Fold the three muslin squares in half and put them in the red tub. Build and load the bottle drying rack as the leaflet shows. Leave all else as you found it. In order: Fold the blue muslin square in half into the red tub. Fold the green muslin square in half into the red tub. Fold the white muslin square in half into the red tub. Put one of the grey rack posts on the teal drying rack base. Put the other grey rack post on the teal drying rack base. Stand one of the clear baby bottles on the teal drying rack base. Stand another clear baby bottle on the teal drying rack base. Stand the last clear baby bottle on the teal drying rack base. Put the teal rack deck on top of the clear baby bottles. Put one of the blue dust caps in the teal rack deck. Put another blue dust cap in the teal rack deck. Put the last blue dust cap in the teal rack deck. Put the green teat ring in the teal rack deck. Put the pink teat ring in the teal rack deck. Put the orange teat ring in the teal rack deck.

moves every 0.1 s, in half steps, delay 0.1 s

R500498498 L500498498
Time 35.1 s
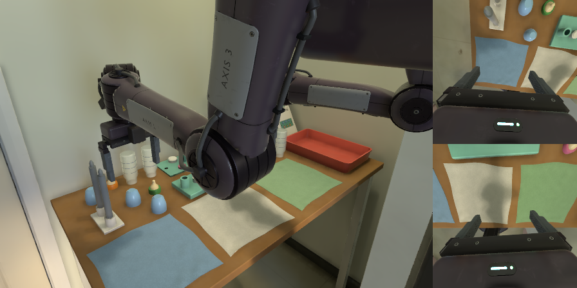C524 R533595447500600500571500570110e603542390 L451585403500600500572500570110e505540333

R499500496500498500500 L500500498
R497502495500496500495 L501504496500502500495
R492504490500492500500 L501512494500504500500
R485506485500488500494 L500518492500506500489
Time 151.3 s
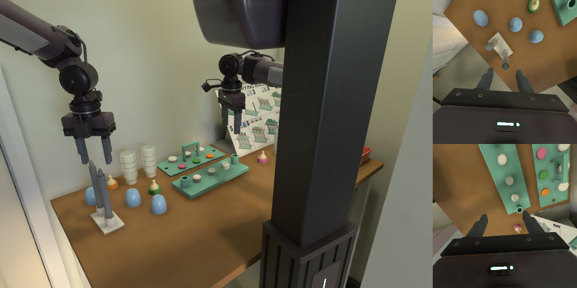C524 R514590483500600500457500590078e581541424 L423586416500600500600500498050e411485350

R546502534500498500500 L505508497
R551502541500496500500 L505510497
R556504544 L503512496500498500500
R558504547500496500500 L503512496
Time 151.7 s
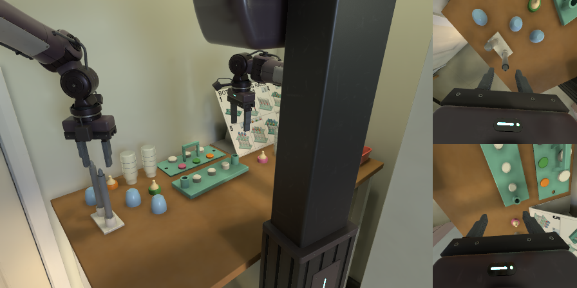C524 R524590491500600500455500589078e579541421 L423589415500600500600500498047e411486350

R558504547 L504512499
R558504547502496500500 L502512498
R558506545 L502514498500500502496
R558510545500496500500 L503518496
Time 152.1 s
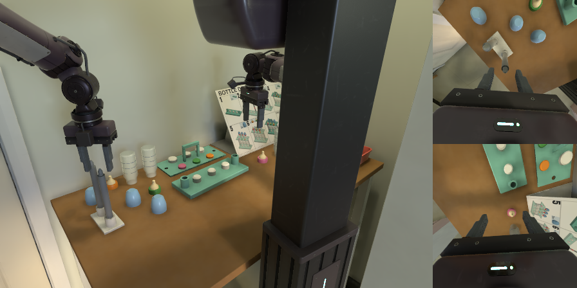C524 R537592502500600500453500588078e575541422 L423592415500600500600500499047e411488350

R556512544500496500500 L503520496
R554514544500496498500 L502524498
R554516546500496498500 L502528500
R554520546502496500500 L502532500500498500500
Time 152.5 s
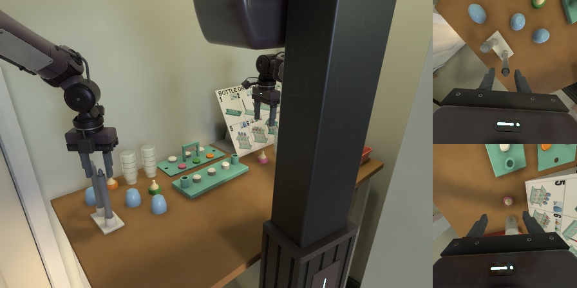C524 R549595512500600499450501587078e572542428 L423597415500600500600500499043e412492350

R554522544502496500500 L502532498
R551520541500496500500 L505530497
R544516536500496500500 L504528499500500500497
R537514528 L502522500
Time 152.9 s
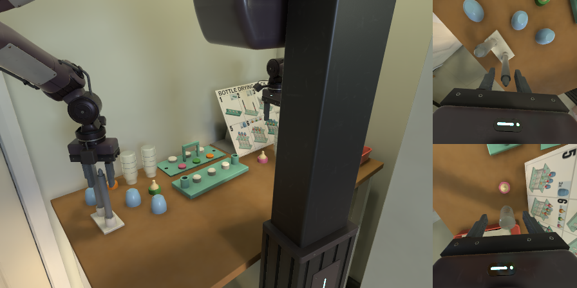C524 R560600522500600499447500585078e573542435 L423605415500600500600500500043e414496351

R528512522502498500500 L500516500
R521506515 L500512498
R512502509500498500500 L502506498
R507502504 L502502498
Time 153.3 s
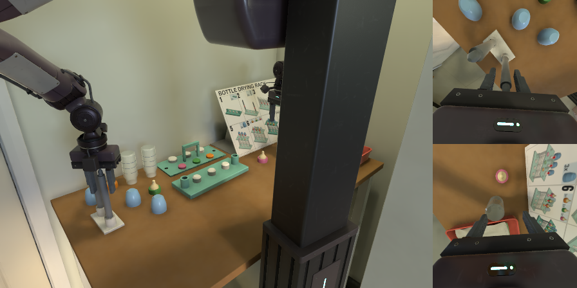C524 R565602526500600500446500584078e574542439 L423609415500600500600500500040e415498352

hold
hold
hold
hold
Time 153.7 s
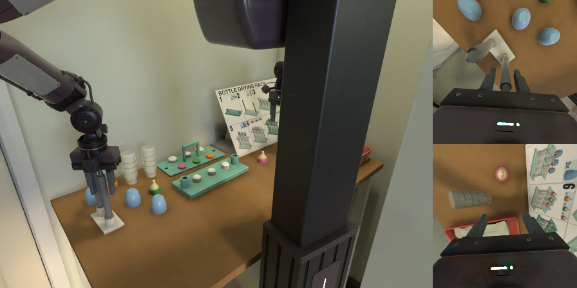C524 R566602527500600500445500584078e574542439 L423609415500600500600500500040e415498352

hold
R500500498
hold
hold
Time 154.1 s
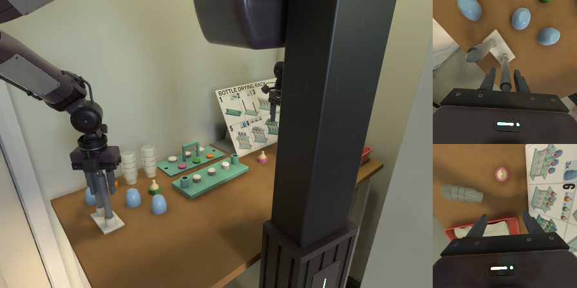C524 R565602526500600500445500584078e574542439 L423609415500600500600500500040e415498352

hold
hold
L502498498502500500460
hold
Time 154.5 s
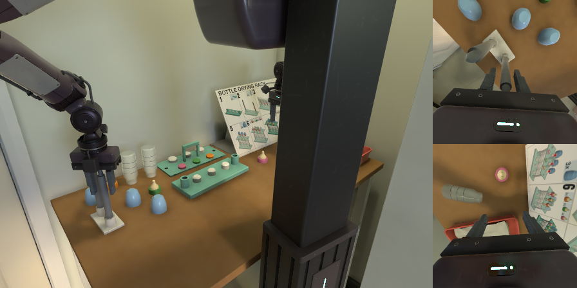C524 R565602527500600500445500584078e574542439 L423609415500600500600500500040e415498352

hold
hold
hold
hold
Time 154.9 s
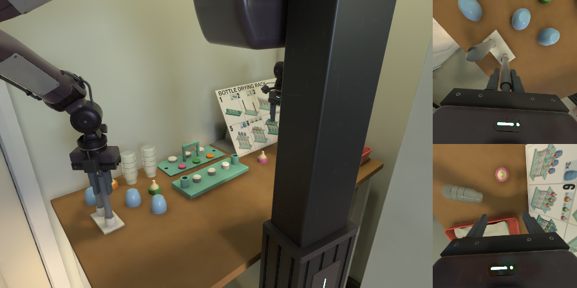C524 R565602526500600500445500584078e574542439 L423609415500600500600500500018e415498351

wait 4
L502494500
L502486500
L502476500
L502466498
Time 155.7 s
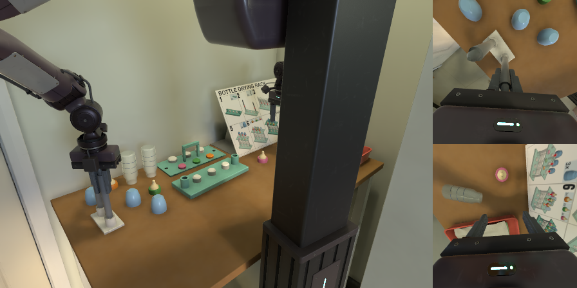C524 R565602526500600500445500584078e574542439 L423607415500600500600500500018e414496351

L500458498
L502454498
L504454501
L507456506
